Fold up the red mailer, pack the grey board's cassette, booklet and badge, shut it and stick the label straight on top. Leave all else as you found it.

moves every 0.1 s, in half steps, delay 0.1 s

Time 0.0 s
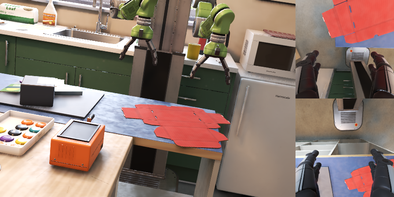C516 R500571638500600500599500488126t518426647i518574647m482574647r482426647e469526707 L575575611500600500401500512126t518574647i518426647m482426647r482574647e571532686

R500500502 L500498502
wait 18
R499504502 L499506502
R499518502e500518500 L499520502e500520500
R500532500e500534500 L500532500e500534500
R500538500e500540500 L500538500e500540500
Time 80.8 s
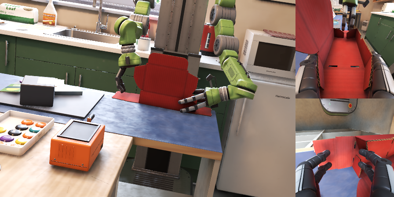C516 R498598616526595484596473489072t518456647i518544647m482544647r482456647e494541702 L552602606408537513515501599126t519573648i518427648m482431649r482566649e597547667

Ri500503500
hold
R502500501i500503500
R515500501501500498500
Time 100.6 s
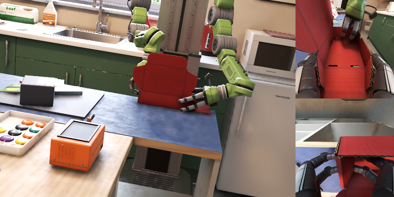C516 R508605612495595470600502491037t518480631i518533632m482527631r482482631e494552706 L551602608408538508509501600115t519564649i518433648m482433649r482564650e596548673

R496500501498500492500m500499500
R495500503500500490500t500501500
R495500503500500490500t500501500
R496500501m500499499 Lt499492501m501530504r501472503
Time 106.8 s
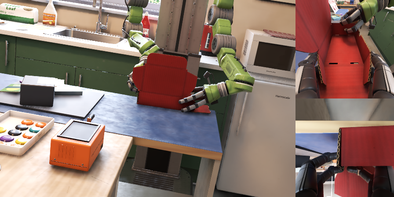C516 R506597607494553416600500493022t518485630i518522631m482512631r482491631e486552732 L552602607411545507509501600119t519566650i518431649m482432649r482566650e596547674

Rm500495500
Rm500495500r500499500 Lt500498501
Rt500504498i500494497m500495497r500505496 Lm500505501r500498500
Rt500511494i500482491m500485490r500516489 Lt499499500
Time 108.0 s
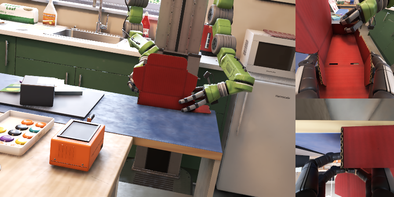C516 R506597607494553415600500493005t518492628i518512627m482506629r482496629e486552732 L552602607411545508509500600120t518567649i518431649m482432649r482566649e596547674

R500530502t500516489i500478486 Lm500505502
R499534502r500528477 Lr500498500
hold
Lt500501500
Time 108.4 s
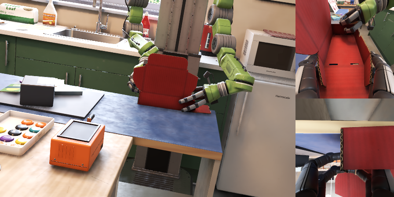C516 R506597607495552415600500494005t518492628i518512627m482506630r482497630e486553732 L552602608411545507508500600120t519567649i518431649m482432649r482566649e596547674

hold
Lm500506501r500499501
hold
Li500503501
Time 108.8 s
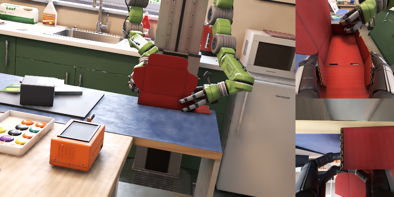C516 R506597607495552415600500494005t518492628i518512627m482506630r482497630e486553732 L552602608411545507508500600121t519568649i518431649m482432649r482566649e596547674

R498538500
R498544500 Li500503501r500498501
R498546500
L499502496
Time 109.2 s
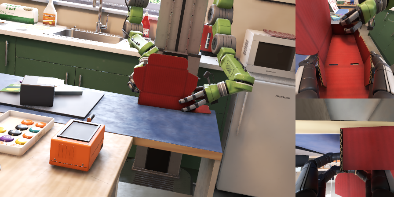C516 R506597607495551414600500494005t518491628i518512627m482506630r482497630e486553732 L552602608411545507508500600121t519568649i518431649m482432649r482566650e596547674

R496546501 Lm500506502
hold
hold
R496534501t500509495i500488494m500484490r500516490
R496524501t500501500i500499500m500499500r500501500 Li500504501
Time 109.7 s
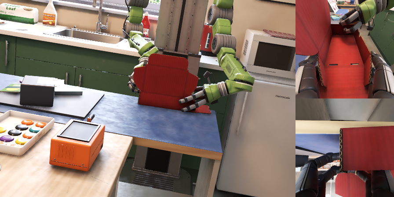C516 R506597607495551414600500494005t518491628i518512627m482506630r482497630e486553732 L552602608411545507508500600121t519568649i518431649m482433649r482566650e596547674

R496518501t500499500i500501500m500501500r500500501 Lm500505502r500498500
R498512500t500498500r500499500 Lt499499500i500503501
R498506500t500497500i500502500m500502501r500499501
R498504500t500497500i500502500m500503501r500498501 Lt499498501i500501501
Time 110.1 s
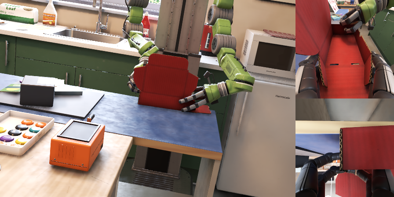C516 R506597607494553415600500493008t518489629i518514627m482507629r482494630e486553732 L552602608411545507508501600120t518569648i518433649m482434650r482567649e596547674

R500500502t500494501i500507502m500512501r500491500 Li500501500m500502501r500496501
R500498502i500509502m500514501r500490499 Lt500497501i500501500
Ri500509503m500513501r500491500 Li500501500
Rt500499501i500507502m500504500 Li500499500m500502500
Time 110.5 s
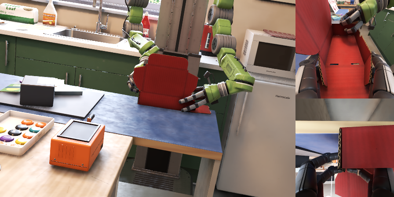C516 R506597607494553415600500493022t518484629i518521629m482517630r482486630e486553732 L552602607411545507509501600120t518569649i518432649m482434650r482566649e596547674

R498500500i500504502m500499500 Lt500497501m500502500r500496501
Rt500500501m500497500
Ri500500501r500499500
hold
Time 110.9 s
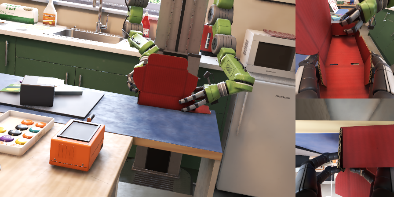C516 R506597607494553415600500493028t518483630i518527631m482518630r482483631e486552732 L552602607411545508509501600121t518568649i518430649m482433649r482566649e596547674

Rt500502500i500501500m500498500r500503500 Li500502500
R499502496500502500500t500504500i500499499m500495500r500505500 Lm500502500
R496502493500504500500
Rm500495500r500505500 Lt501498501
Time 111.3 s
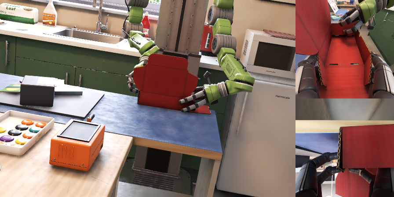C516 R506597606493553416600500491026t518486631i518528631m482514631r482487631e486553731 L552602607411545508509500600120t518567649i518431648m482433649r482565650e596547674

Rt500502500m500495500r500505500 Li500501501m500502501r500497502
Ri500499500m500495500r500505500
Rt500502500m500495500r500505500
Rt500503500m500495500r500505500 Lt500499500i500502501r500497501
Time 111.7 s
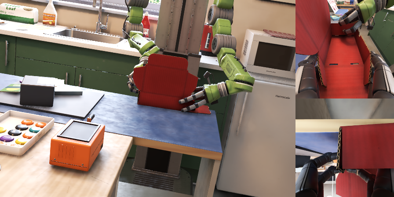C516 R506597606492553416600500491024t518488631i518528631m482509631r482492631e486553731 L552602607411545508509500600121t519567649i518430648m482432649r482565651e596547674

Rt500498500m500499500r500502500
Rt500505496i500487495m500489493r500510494 Li500503501
Rt500512490i500476487m500480484r500519484 Lr500498500
Rt500518486i500470481m500474477r500525477 Lt499499500
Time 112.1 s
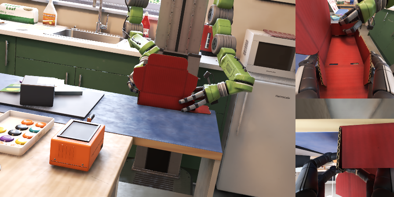C516 R506597606492553415600500491015t518490629i518520628m482507629r482496629e486553731 L552602607411545508509500600121t519568649i518431649m482432649r482565650e596547674

Rt500516488i500478487m500475479r500522480 Li500503501
R500500500t500513492i500487496m500475482r500523483
Rt501513493i500488497m500476484r500522484 Lr500498500
Rt501511494i500491499m500478487r500519487
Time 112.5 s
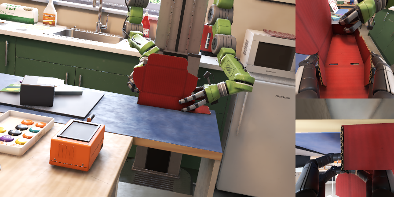C516 R505597606492553415600500491005t518493628i518514626m482506629r482496629e486553731 L552602607411545508509501600121t518568649i518431649m482432649r482566650e596547674

R502502500t501512491i500488495m500476483r500522483
R502506500t500514489i500485493m500475480r500524480
R502508500t500514488i500483491m500474478r500526478 Lm500503501
R502514500t500517487i500481490m500471477r500528477
R502522500
R500534500t499516488i500479487
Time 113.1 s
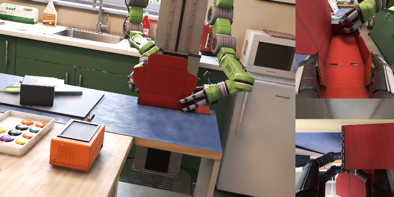C516 R505597606493552415600501492005t519494628i518514626m482506630r482496630e486553731 L552602607411545507509501600121t518567649i518431649m482432649r482565650e596547674

R500544500i500479488 Lt501500500i500504501
R500546500
hold
Lt500501500
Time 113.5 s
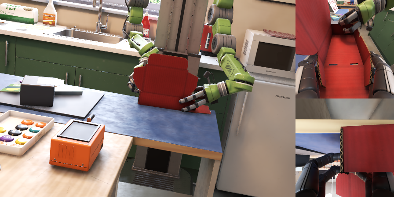C516 R506598606493551414600500492005t518493628i518514626m482506630r482496630e486553731 L552602608411545507508500600121t519568649i518430648m482431649r482565650e596547674

Lm500505501r500500501
hold
Lm500505502
hold
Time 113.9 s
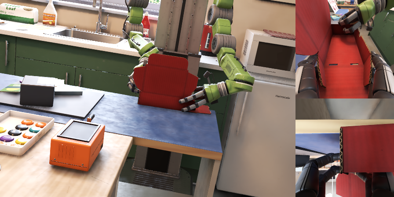C516 R506598606493551414600500492005t518493628i518514626m482506630r482496630e486553731 L552602608411545507508500600122t518569649i518431648m482432649r482566650e596547674

Li500504502m500505502
Rt501513492i500484492m500477484r500523484
R498534500506496501500t500505498i500494498m500491496r500509496 Lt500499500m500506501
R500524502506492501500t500499500i500500501m500499500r500501500 Li500505501r500500499
R500518502t500498500i500501500m500501500r500499500 Li500505501
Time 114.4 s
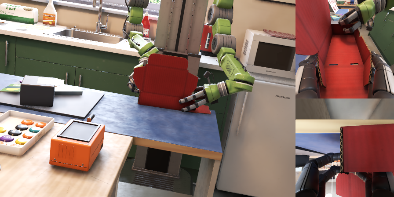C516 R506597606496551414600499495005t518493629i518514626m482505630r482495630e487553732 L552602608411545507508500600122t518569649i518431649m482433649r482566650e596547674

R500512502t500498500i500502500m500503500r500499500
R500506502502500501500t500497500i500503500m500504501r500499501 Lr500498500
R500502502t500494501i500506501m500509501r500494501 Lt499497501
R500496502t500492501i500509503m500514502r500491500 Li500501501m500503501r500497501
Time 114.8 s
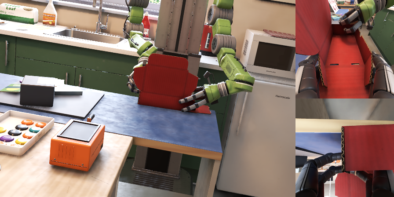C516 R506598606497553415600499496012t518489629i518517627m482506629r482492631e487553732 L552602607411545507508501600120t518569648i518433649m482434649r482567649e596547674

R500490500t500495502i500510504m500516502
Ri500508503m500510501r500494500 Lt500497501m500502501
Ri500506502m500502500 Li500501500r500497501
R499500502t501500500m500497500 Lm500502501
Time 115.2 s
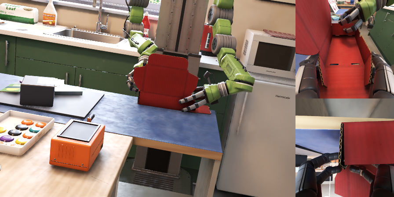C516 R506596606497553415600500496029t518483631i518528631m482521631r482484630e487552732 L552602607411545507509501600120t518569649i518432649m482434649r482567649e596547674

Ri500501501 Lt500497501i500501500m500502501
Ri500499501 Lm500502501r500497501
Ri500498500 Lt500497502m500502501
R500502500500498500500t500501500i500500499m500497500r500502500 Lm500502501r500497502
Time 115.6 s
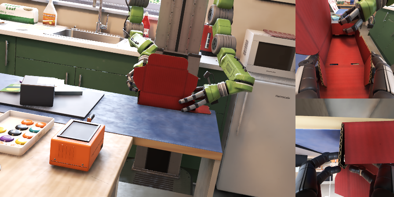C516 R506596606496553415600500496031t519483630i518530632m482517631r482483630e487552733 L552602607411545508509501600120t518568649i518432649m482433650r482566649e596547674

R500502502500492502500t500503500i500500499m500495500r500505500 Li500501500
R501502504500486502500i500500499m500495500 Lt500497501
R499502502500490500500m500495499r500505500
Rt500502500m500495500r500505500 Lt500497500i500500501m500502500
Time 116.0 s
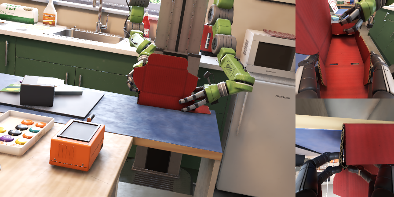C516 R506596606502553415600501502029t519486630i518530631m482513631r482487630e488552734 L552602607411545508509500600120t518568650i518432648m482433650r482566650e596547674

Rm500495500r500505500 Lr500497500
Rt500502500m500495500r500505500 Lt500498500
Rt500503500m500495500r500505500
Rt500501499i500495498m500496498r500504498 Lt500499500
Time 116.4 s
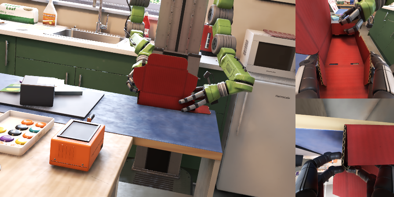C516 R506596606502553415600500503028t519487631i518531631m482508631r482492630e488552734 L552602607411545508509500600121t518567649i518430649m482433649r482565650e596547674

Rt500505496i500486495m500490493r500510493 Lt501500500
Rt500506495i500484494m500488491r500512491 Li500503501
Rt500506495 Li500503500
Rt500507497i500492498m500487493r500513493 Li500503500
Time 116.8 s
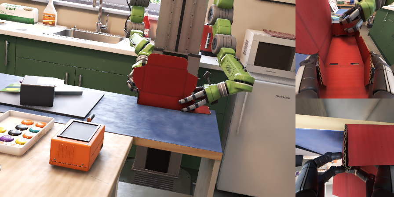C516 R506597606502553415600500503015t519490628i518521627m482506629r482494629e488552734 L552602607411545508509501600121t519567649i518430649m482433649r482566650e596547674

Rm500487493 Li500503500
Rt500506498i500496500m500486493r500513493 Lt500499500
Rt500507497i500494499m500484491r500515491 Lt499499500
Rt500508495i500491497m500482488r500518489
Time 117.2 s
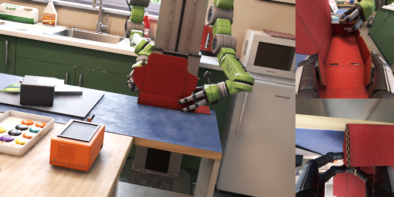C516 R506597606502553415600500503009t519493628i518518628m482505630r482495630e488552734 L552602607411545508509501600120t519568649i518432648m482433649r482566650e596547674

Rt500510494i500489495m500479485r500521486
Rt500511492i500487493m500477482r500523483 Li500501501
R502500500t499512491i500485492m500475480r500525480 Lm500501501
R502502501t499513490i500483490m500473477r500527478
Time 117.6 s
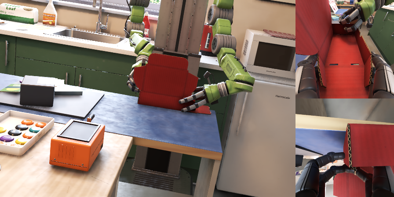C516 R506597606502553415600501503005t519495628i518516627m482505630r482495630e488552734 L552602607411545508509501600120t518568649i518431648m482433649r482566650e596547674

R502506501 Lt500500501
R502510501t501516489i500481489m500471476r500529476
R502516501
R500524502 Lm500502500
